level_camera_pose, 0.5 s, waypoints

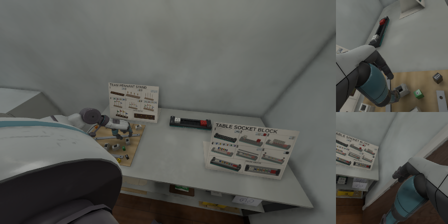R 464 141 -286, 0 100 0, 56 0 83, 119, tips 21 -14 152, 30 130 154, 6 130 154. L -284 636 422, 0 100 1, -93 0 -36, 19, tips 21 -30 153, 23 -85 155, 9 -54 93. Base. Head 34 44. Camera 729, 0 70 72, 100 0 0
R616535179500600500556500583119t500500500i500500500m500500500 L429659356500600501407500464019t500500500i500500500m500500500 B500500500 E500500

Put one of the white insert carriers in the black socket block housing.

L429671356500600501407500464019
